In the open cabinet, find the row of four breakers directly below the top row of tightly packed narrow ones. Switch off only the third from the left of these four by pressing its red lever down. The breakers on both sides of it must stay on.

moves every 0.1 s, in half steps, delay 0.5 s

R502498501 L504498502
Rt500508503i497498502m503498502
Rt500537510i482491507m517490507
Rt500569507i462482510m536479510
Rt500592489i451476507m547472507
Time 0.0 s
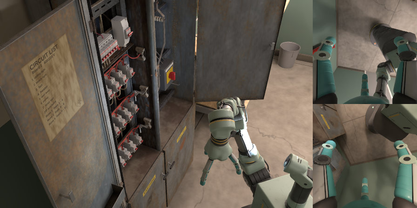C540 R545733430500600500529500404142t500418647i571541647m429541647e568711486 L545733334500600500470500595142t500582647i571459647m429459647e605711331

Rt500580476i457479502m543474502
Rt500547478i472486499m527484499
Ri494498500m505497500
Rt500505496i497498499m502499499
Rt500496502i495495492m506497492
Rt500483510i491491474m507496474
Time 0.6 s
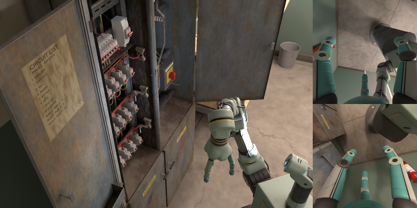C540 R545733430500600500529500404060t500483655i540526656m458524656e568711485 L545733334500600500470500595142t500582647i571459647m429459647e605711331

Rt500477512i500495459m504499458
Rt500479509i506500464m495504462
Ri507505474m494505475
Rt500488505i499502486m500503490
Rt500493502i503502497m498502497
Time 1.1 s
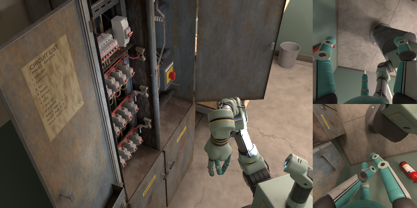C540 R545733430500600500529500404029t500529634i514513654m483509654e568711485 L546733334500600500470500595142t500582647i571459647m429459647e605711331

Ri502501498m499501498
R494502508496498505500t500496502
R480508519488498512500
R462514535479496521500
R443520551471494529500
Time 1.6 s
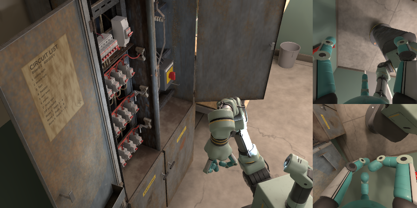C540 R545733430500600500529500404010t500505645i515508610m485509610e568711485 L545733334500600500470500595142t500582647i571459647m429459647e605711331

R434524562468494536500
R428524570464494539500
R430522574465496541500
R431520578465496541500
R432518581467498542500e480604610
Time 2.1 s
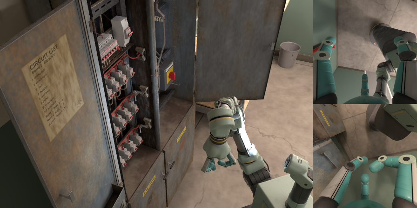C540 R542734432496600496531497405009t500500647i517509608m484510608e565713490 L546733333500600500470500595142t500582647i571459647m429459647e605711331

R431516587469498543500e482612604
R432512594471500544500
R430508602473504545500
R433502610474506545500
R434498619476508546500
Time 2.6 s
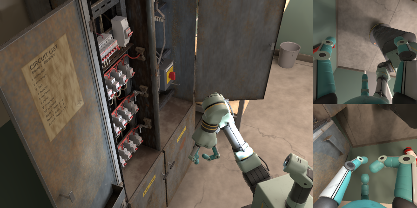C540 R528739445472592473537485408009t500500647i517509608m484510608e558729513 L545733334500600500470500595142t500582647i571459647m429459647e605711331

R435492624480512548500
R437486630483516545500
R441478631487520542500
R443472632490524540500
R447464632496526538500
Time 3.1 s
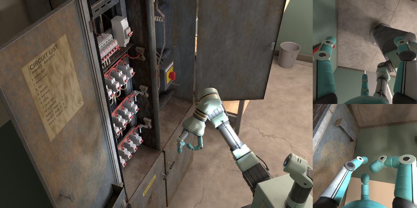C540 R513741463447573457542478412009t500500647i517509608m484510608e557750532 L545733334500600500470500595142t500582647i571459647m429459647e605711331

R449460633499530535500
R452454632504532530500
R453450630505536527500
R453444628506538525500
R452440626507542523500
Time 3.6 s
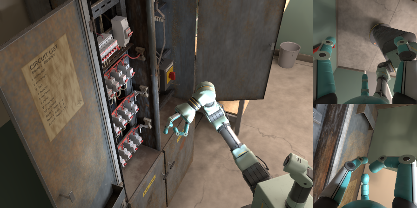C540 R499738488424549456539480410009t500500647i517509608m484510608e563769544 L545733334500600500470500595142t500582647i571459647m429459647e605711331

R452438623510544520500
R451434620513546519500
R454436613513546515500
R457438601514544513500
R466448581511538510500
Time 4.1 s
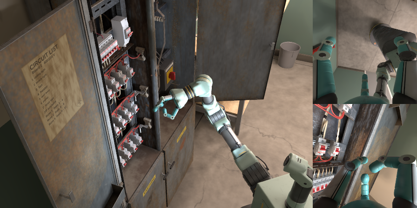C540 R489729515409532474523488403009t500500647i517509608m484510608e565774547 L545733334500600500470500595142t500582647i571459647m429459647e605711331

R475460559509528509500
R486472535506520505500
Re500488496
hold
hold
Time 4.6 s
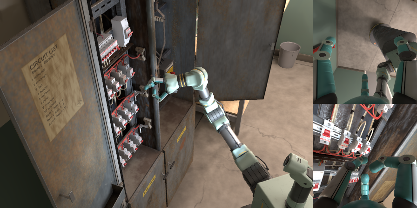C540 R479717539402521504495496400009t500500647i517509608m484510608e563769544 L545733334500600500470500595142t500582647i571459647m429459647e605711331

hold
R503496499
hold
hold
hold
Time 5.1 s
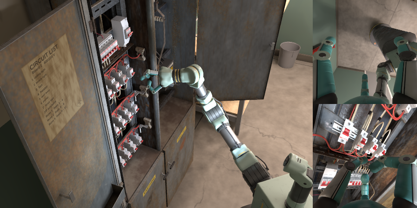C540 R475712548403518518482500402009t500500647i517509608m484510608e562765542 L545733334500600500470500595142t500582647i571459647m429459647e605711331

hold
R506496496
R509494495
R509492495
hold
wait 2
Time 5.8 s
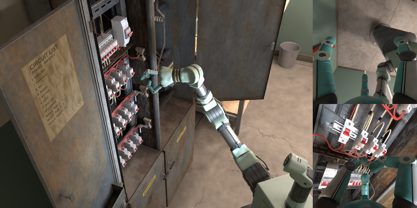C540 R475712548403518518481500402009t500500647i517509608m484510608e562765542 L545733334500600500470500595142t500582647i571459647m429459647e605711331

hold
R459494512
R420496525
R403502534
R414512533
R439516527
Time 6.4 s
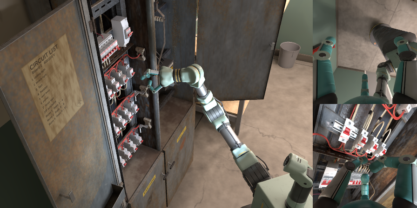C540 R475712547403518518481500402009t500500647i517509608m484510608e562764542 L545733334500600500470500595142t500582647i571459647m429459647e605711331

R460514519
R479516512
R490518507
R496522503
R500526500
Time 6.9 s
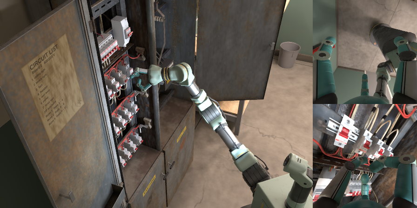C540 R461713552403518518482501402009t500500647i517509608m484510608e557761538 L545733334500600500470500595142t500582647i571459647m429459647e605711331

R503524499
R503530499
R499530502
R498534504
hold
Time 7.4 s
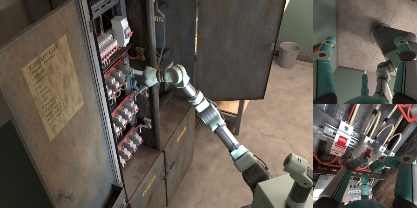C540 R457717555403518518481500402009t500500647i517509608m484510608e555762537 L546733334500600500470500595142t500582647i571459647m429459647e605711331

Rt500497501
hold
hold
Rt500497502
hold
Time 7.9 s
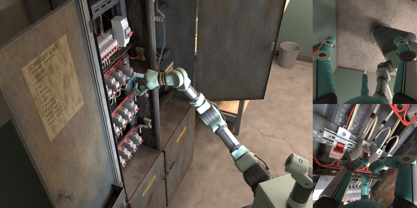C540 R458721555403517518481501402010t500501646i517509608m484510608e556767539 L546733334500600500470500595142t500582647i571459647m429459647e605711331

R504500497
R520496490
R541490477
R572482465t500498501
R595470452t500501500
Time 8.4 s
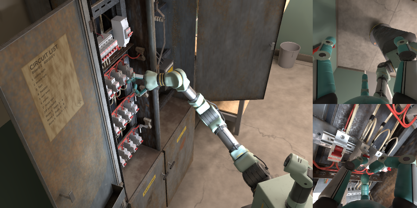C540 R457722555403517518482501402010t500501646i517509608m484510608e556767540 L546733334500600500470500595142t500582647i571459647m429459647e605711331

R609464445
R610464443
R596470450t500501499
R579476459
R552484474
R529488485
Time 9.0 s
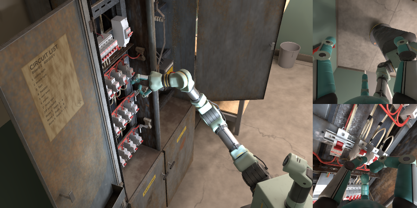C540 R465720551403518518481500402010t500499647i517509608m484510608e559769542 L545733334500600500470500595142t500582647i571459647m429459647e605711331

hold
R506494496
hold
hold
Rt500495502i500501504m499500504
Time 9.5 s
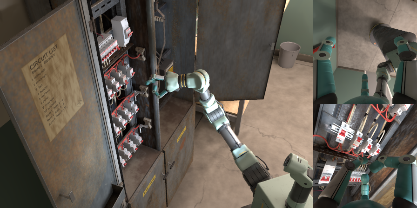C540 R482715542403517519481501402009t500500646i517509608m484510608e563769544 L545733334500600500470500595142t500582647i571459647m429459647e605711331

Rt500476507i508505521m491505521
Rt500450508i529517537m471517537
Rt500432501i543525534m456525534
Rt500441494i546526518m454526518
Rt500464492i530517503m470517503
Rt500485494m486508498
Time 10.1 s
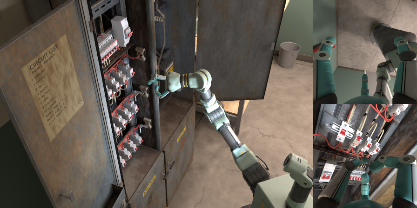C540 R483715541403518518481500402011t500498647i517510611m483510611e563768544 L545733334500600500470500595142t500582647i571459647m429459647e605711331

hold
Ri502501499
Rt500499500m499501500
hold
hold
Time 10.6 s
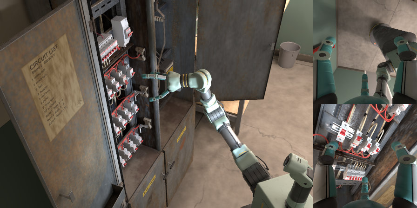C540 R483715541403518518481500402141t500421648i568539648m432539648e563768544 L545733334500600500470500595142t500582647i571459647m429459647e605711331

hold
hold
hold
hold
hold
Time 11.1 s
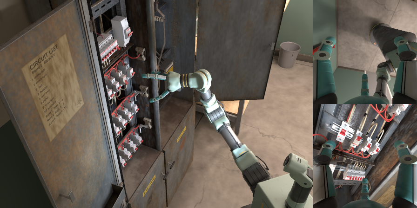C540 R483715541403518518481500402142t500418647i571541646m429541647e563768544 L545733334500600500470500595142t500582647i571459647m429459647e605711331

hold
hold
hold
hold
hold
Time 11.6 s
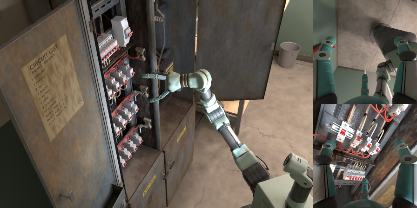C540 R483715541403518518481500402142t500418647i571541646m429541647e563768544 L545733334500600500470500595142t500582647i571459647m429459647e605711331

done
